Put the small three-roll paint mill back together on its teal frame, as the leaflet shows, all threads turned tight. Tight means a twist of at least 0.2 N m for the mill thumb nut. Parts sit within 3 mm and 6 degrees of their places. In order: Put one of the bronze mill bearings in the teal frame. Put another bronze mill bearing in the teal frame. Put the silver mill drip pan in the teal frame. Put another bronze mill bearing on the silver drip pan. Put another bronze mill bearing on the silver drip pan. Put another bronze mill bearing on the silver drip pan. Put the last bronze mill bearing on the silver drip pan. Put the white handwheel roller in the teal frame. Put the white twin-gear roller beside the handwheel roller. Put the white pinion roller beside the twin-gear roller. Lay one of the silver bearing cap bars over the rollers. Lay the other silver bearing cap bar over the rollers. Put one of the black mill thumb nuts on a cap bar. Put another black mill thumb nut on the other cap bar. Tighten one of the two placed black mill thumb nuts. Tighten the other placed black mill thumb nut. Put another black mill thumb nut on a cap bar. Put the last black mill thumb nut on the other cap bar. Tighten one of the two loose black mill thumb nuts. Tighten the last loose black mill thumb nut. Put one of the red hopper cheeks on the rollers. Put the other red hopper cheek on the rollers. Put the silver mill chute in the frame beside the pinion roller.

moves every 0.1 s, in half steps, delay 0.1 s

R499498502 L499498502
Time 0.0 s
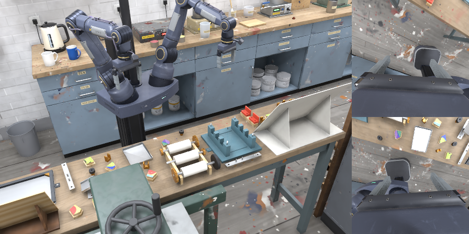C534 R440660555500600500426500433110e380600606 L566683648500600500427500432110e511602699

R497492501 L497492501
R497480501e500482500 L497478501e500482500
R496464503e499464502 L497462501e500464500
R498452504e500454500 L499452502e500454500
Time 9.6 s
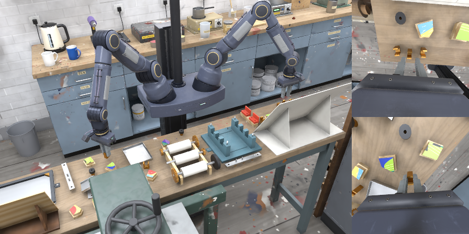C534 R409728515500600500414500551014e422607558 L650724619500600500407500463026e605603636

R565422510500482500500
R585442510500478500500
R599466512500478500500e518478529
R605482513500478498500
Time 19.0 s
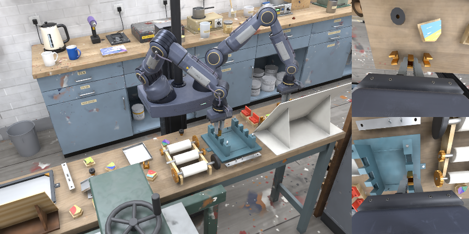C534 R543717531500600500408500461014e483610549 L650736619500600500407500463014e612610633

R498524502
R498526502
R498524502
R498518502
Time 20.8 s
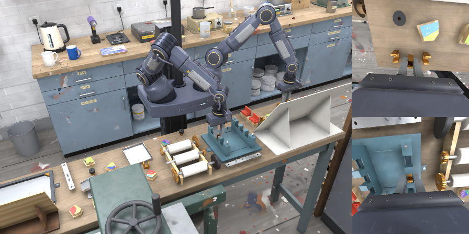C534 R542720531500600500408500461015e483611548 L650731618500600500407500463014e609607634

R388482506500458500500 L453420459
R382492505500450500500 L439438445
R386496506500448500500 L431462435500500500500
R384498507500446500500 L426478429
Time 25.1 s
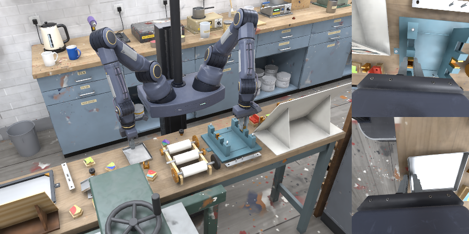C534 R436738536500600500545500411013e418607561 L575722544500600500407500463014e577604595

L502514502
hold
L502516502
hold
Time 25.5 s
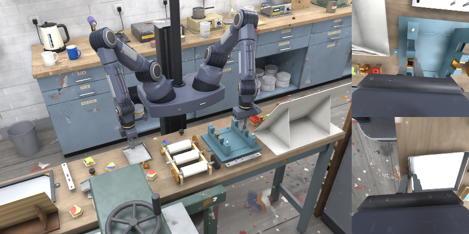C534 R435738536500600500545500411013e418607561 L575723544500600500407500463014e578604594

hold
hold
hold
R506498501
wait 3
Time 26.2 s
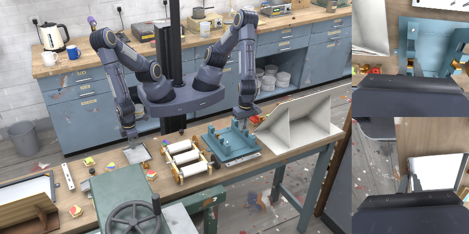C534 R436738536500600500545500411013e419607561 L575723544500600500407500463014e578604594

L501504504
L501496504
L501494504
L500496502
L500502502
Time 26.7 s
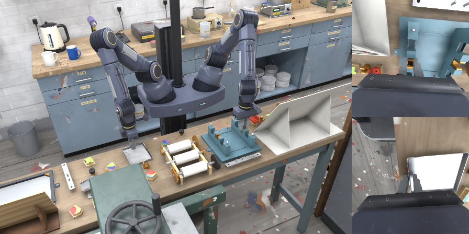C534 R436738536500600500545500411013e419607561 L575723544500600500407500463014e578604595

L502510502
L502510502
L502510502
hold
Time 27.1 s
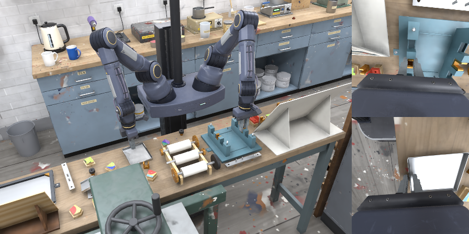C534 R436738536500600500545500411013e419607561 L575724544500600500407500463014e578605594

hold
hold
R502498502500500500487 L500500502500500500510
hold
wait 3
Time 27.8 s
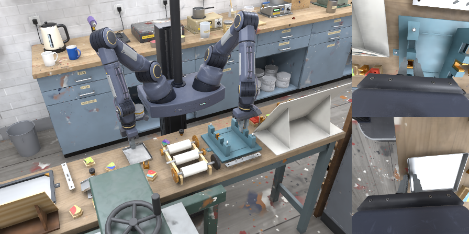C534 R436738536500600500545500411011e419607561 L575725544500600500407500463017e578605593

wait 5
R499500504
hold
hold
R500470502 L503474505
R502440502 L510454512
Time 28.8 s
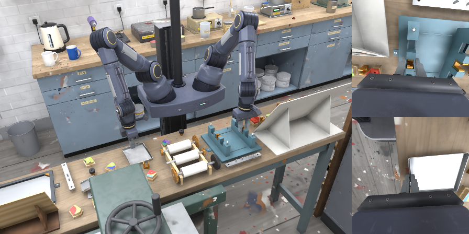C534 R436738536500600500545500411002e419607561 L575725544500600500407500463024e578605593

R510410503500502500500 L535458535500498500500
R520396505 L562480558500496500500
R539392508 L581492570500496500500
R559406511500502500500 L580498572500494500500
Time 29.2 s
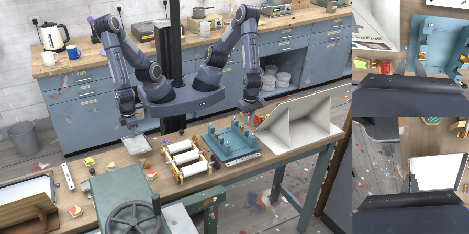C534 R439719536500600500544500410002e422597576 L584718552500600500408500461024e581600602

R579428512 L578502572500494500500
R597450514 L580504572500494500500
R607476518500502498500 L578504572500494500500
R613490518 L578502572500494500500
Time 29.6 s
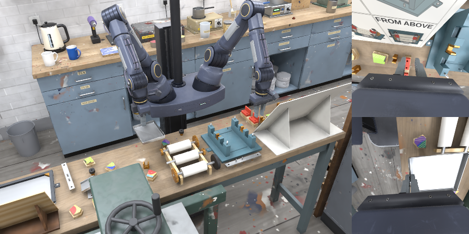C534 R456705539499600501543501410002e428591587 L600718567500600499410500457024e588598613

R615498519 L578502572500494500500
R613500516498502500500 L579502570500494500500
R615500517 L578504572500494498500
R613498518500502498500 L578504572500494498500
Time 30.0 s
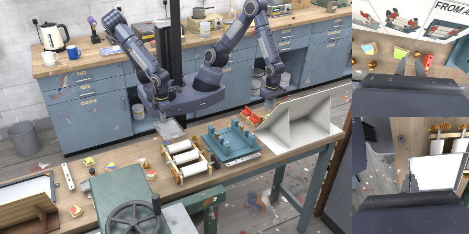C534 R480705542499600500542501409002e430594576 L617719582500600499412499453024e593598622

R613498518500502498500e546526422 L578502572502494500500
R611498518 L576502572502494500500
R613500518498502498500 L578502572500494500500
R615500519 L578504574500494500500
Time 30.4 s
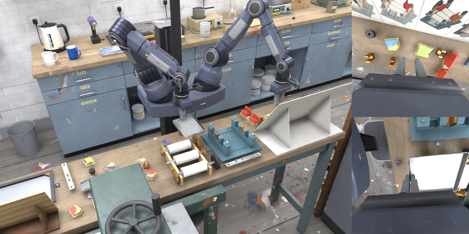C534 R504705546499600501541501409002e440599560 L633720596500600500414500450024e598599629

R611498518500502498500 L576504572500494498500
R611498516 L576504572500494498500
R609500516500502500500 L575506569500494500500
R613504518498502500500 L573510567
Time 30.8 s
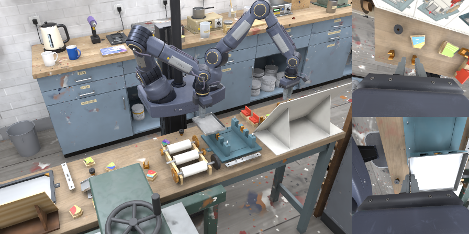C534 R527705549500600501539501408002e458604550 L650721611500600500416500446024e603602634

R607516518498502498500 L555516552500498500500
R597530516 L537518536
R567542510e571542486 L517512519
R536544505e546536487
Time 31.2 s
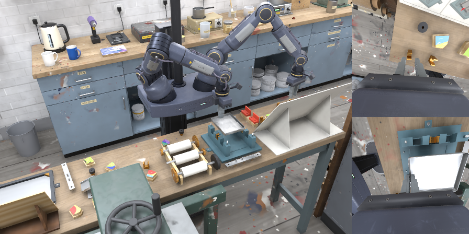C534 R549710553499600501538501408002e479611546 L661725621499600500417499445024e610608637

R512530502
hold
hold
hold
hold
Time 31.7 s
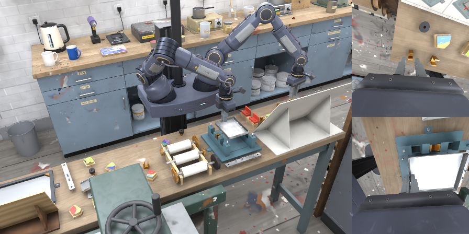C534 R552715553500600501538500408002e485616544 L661725621500600500417500445024e610608637

hold
R496498499 L496498499
R494498499 L494498499
hold
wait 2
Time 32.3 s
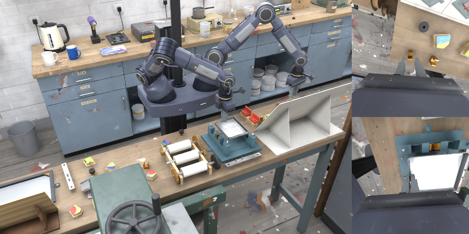C534 R552715553500600501538500408002e485616544 L661725621500600500417500445024e610608636

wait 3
R500508500494502499500 L498514502500498500500
R500520502492502497500 L498532500
R500530502494502497500 L498542500
R498538502 L496542499
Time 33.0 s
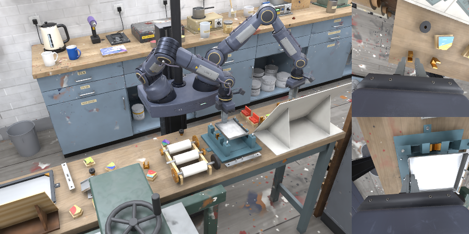C534 R552718553501600497537497407002e486616545 L661729621500600500417500444024e612610636

R498544502 L496532501
R498546502 L498520502
R498546500 L498508502
R496546499498500500500 L498502502
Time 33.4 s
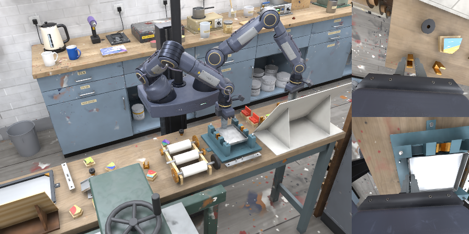C534 R552728553501600497537497407002e490620544 L661736621500600500417500444024e615614634

R498530502
R498516502
R498508502
R498506500
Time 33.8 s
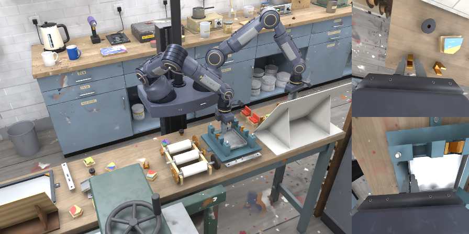C534 R552734553501600497537496407002e494623543 L661736621500600500417500444024e616614634

R498502500
hold
hold
R498500502500500500510 L498498500500500498476
hold
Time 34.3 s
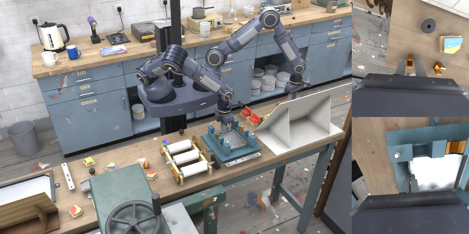C534 R552735553501600497537497407002e494624543 L661736621500600500417500444024e616614634

L498498502500500500500
hold
L498498502
hold
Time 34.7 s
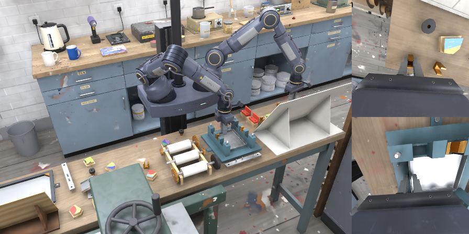C534 R552735553501600497537497407012e494624543 L661736621500600500417500444014e616614634

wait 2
R496474501500500500514 L498472502
R494444501 L496442499
R484418496500504500500 L493414495500502500500
R471410490500506500500e440456507 L485402490500504500500
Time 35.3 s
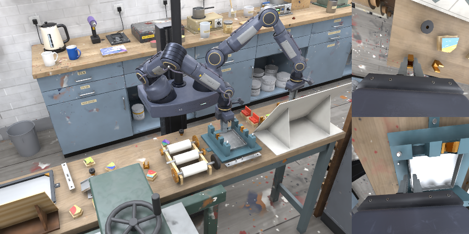C534 R552729553501600497537497407012e492621544 L661731621500600500417500444014e613611635

R451416477500506500500 L475398478500504500500
R432434466500506500500 L462406466500504500500
R417454458502508500500 L451424448500504500500
R410476453502508500500 L438446436500506500500
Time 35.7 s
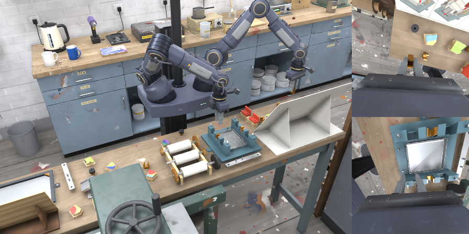C534 R543713549501600497533496406026e476611546 L656711616500600500416500446014e601600639

R405490448502508500500 L430470427500506500500
R405496448502508500500 L426486425500504500500
R403500447500508502500 L424496422500504500500
R405500448500506502500 L424498422500506502500
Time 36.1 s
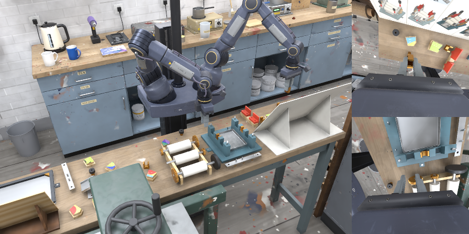C534 R524709538501600498527498404026e459607547 L643703602501600500414501449014e594595639

R408500450500506500500 L424498422500506502500
R405498448500508500500e433498515 L422498422500504500500
R406498450502508500500 L424498424498504500500
R406498450502508500500 L426498425498506500500
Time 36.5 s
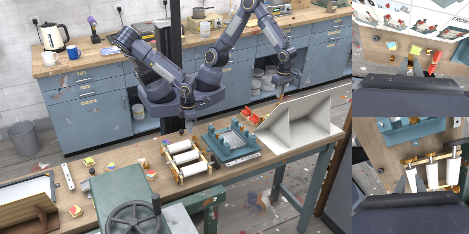C534 R505710527501600498522498403026e445605551 L627703585500600501412500452014e592595634

R407500448500508500500 L424498422
R408500448500508500500 L426498425500504500500
R407498448500506502500 L426498425500506500500
R406500450500506502500 L426498423
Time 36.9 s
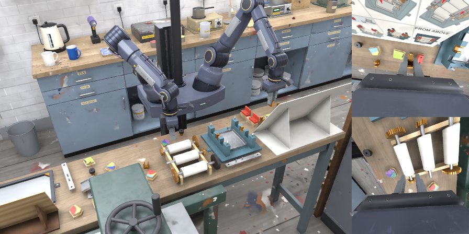C534 R485710516501600499517499401026e434605555 L612703569501600500411501455014e590595626

R408508450500508500500 L424498422498504502500
R410518451500508500500 L424498422498506502500
R421538458500506500500 L426502425500506500500
R434554466500506502500 L428506425500504500500
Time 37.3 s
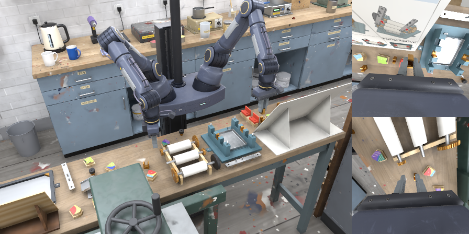C534 R466712505501600500512500401026e427607556 L596703552500600500409500459014e588597614

R457562478 L430518427500504500500e484528431
R479554491 L435530434498504500500
R494530499 L456542455
L477542476
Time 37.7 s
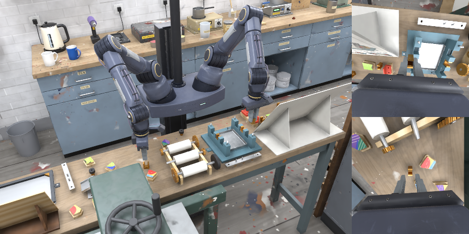C534 R456723499500600500509500400026e424613550 L582707537500600501408501461014e584603600

R502498502500500500500 L493528495
hold
hold
hold
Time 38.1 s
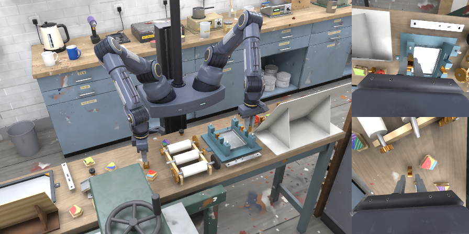C534 R456725499500600500509500400026e424614549 L579713533501600500408500462014e583606595

L500500502
hold
R503498505
hold
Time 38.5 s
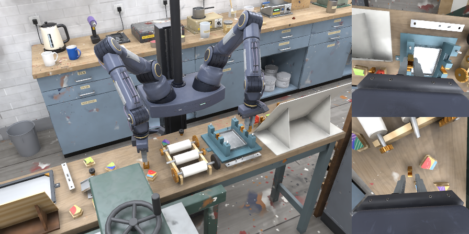C534 R456725499500600500509500400026e424614549 L579713533500600500408500462014e582606595

hold
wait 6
L503498505
hold
hold
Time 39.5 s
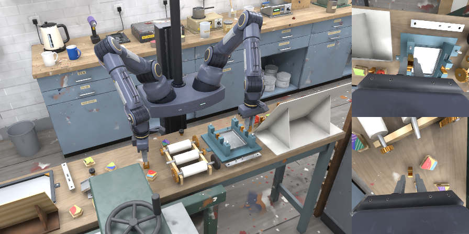C534 R456725500500600500509500400026e425614549 L579713534500600500408500462014e583606595

hold
R500516502500510500500e497514490 L501506504
R500534502500518500500 L503516505
R500544502500516500500 L503524505
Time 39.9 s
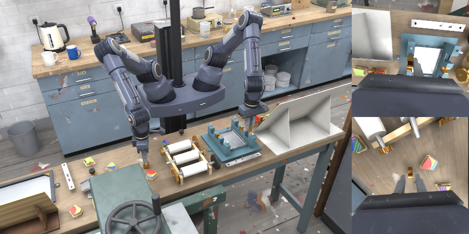C534 R456727500500600500505500400026e424615549 L579714534500600500408500462014e583606595

R502540502 L502524502
R501532504 L502524502
R502522502 L500526502
R500510502 L499526504
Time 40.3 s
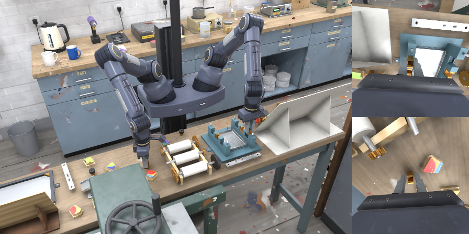C534 R457735500500600500500500400026e425619544 L579720534500600500408500462014e583608593

L502524502
L502518502
L502514502
L502516502
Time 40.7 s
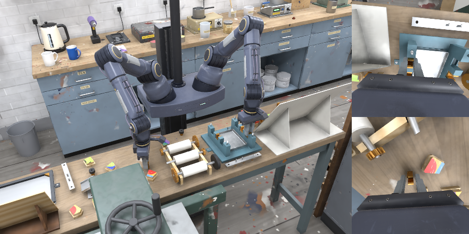C534 R456736500500600500500500400026e425620544 L579723534501600500408501462014e583610591

hold
hold
L502504502
L503496505
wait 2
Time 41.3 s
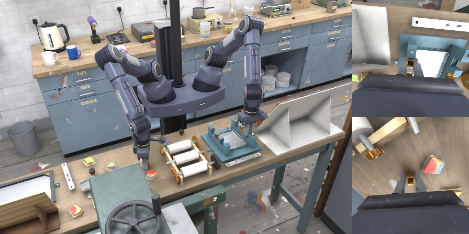C534 R456736499500600500500500400026e425620544 L579723534501600500408500462014e583610591

R499498504 L500502502
L500508502
L500512502
L500514502
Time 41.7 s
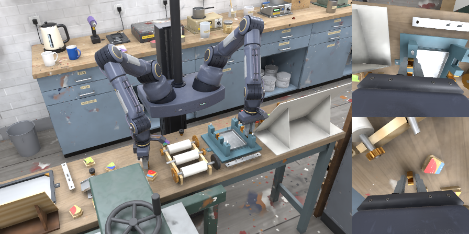C534 R456736500500600500500500400026e425620544 L580723534501600500408501462014e583610591

L500516502
hold
hold
L500502502
L500490502
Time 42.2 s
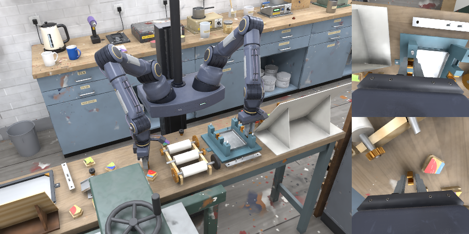C534 R456736500500600500500500400026e425620543 L580723534501600500408501462014e583610590

L500476502
L499464504
L497464504
L500466502
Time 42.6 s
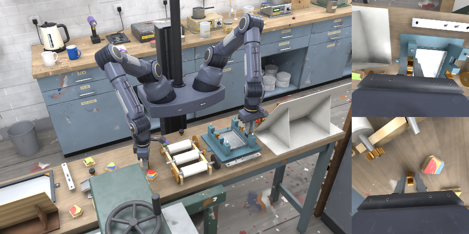C534 R456736500500600500500500400026e425620544 L580719534500600500408500462014e583608593

L500480502
hold
L500498502
hold
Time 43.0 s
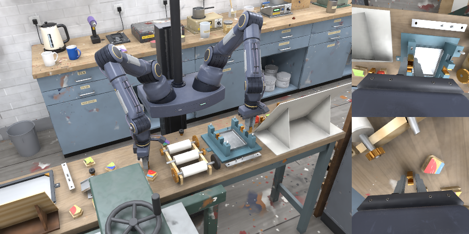C534 R456736500500600500500500400026e425620544 L579715534500600500408500462014e583606595

hold
hold
hold
hold
R500498502500500500474
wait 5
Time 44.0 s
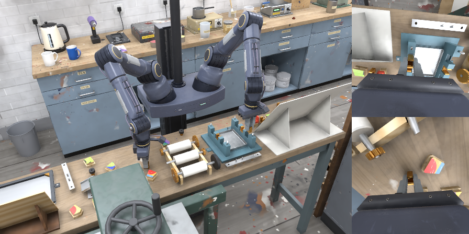C534 R456736500500600500500500400015e425620544 L579715534500600500408500462014e583606595

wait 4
L500502502
L498506502
L500514502
L500520502
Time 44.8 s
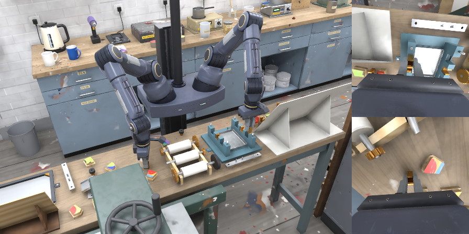C534 R456736500500600500500500400014e425620544 L579716534500600500408500462014e583607594

L500524502
L500526502
L502526502
L502524502
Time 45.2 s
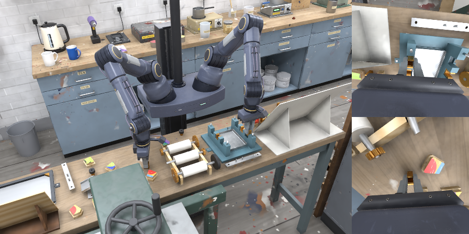C534 R456736500500600500500500400014e425620544 L579721534500600500408500462014e583609592

L500518502
L500512502
hold
hold
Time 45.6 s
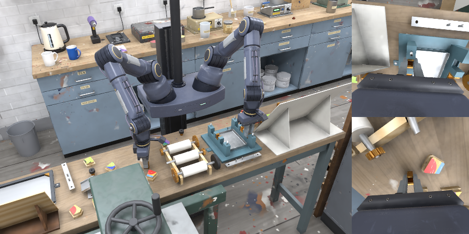C534 R456736500500600500500500400014e425620544 L579725534500600500408500462014e583611590

L501500504500500500510
hold
hold
L500500502
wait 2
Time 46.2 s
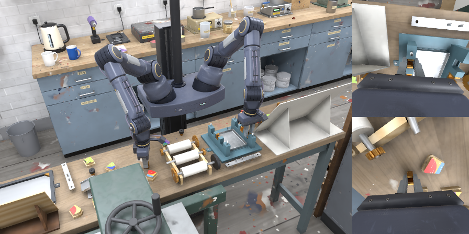C534 R456736500500600500500500400014e425620544 L579725534500600500408500462024e583611590

hold
hold
R502470502 L502472502
R506440503498504500500 L505444507
R521414507498516500500 L522428529
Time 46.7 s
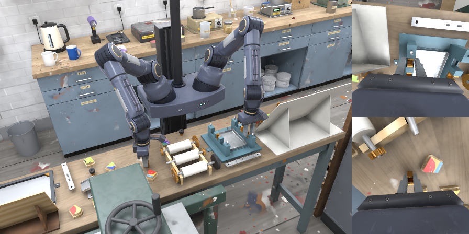C534 R456732499500600500500500400014e425619545 L579722534501600500408500462024e583610590

R543406512500528500500 L540434556
R572418519502536500500 L559454577
R592442523502540500500 L566478586
R603468525500542500500 L570492589
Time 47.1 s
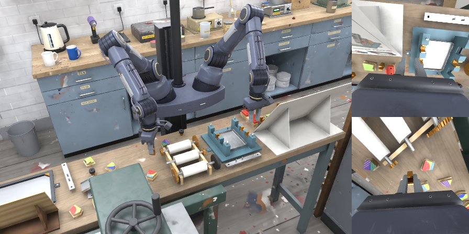C534 R467715502500600500478500402014e429609552 L588710546501600499408500462024e586602604

R607482526500542500500e551496483 L568496589
R611492528500542500500e556502476 L570498591502500500500
R609494528500542500500 L568500589
R611494528500542500500 L570500591
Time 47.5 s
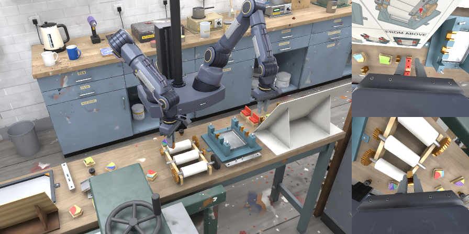C534 R490712507500600500450500413014e440607549 L603710564500600500408500462024e590597618

R609494526500542498500 L568500589
R613494527498544498500 L570498591
R611494528500544500500 L568498591
R609494528500542500500 L568498591
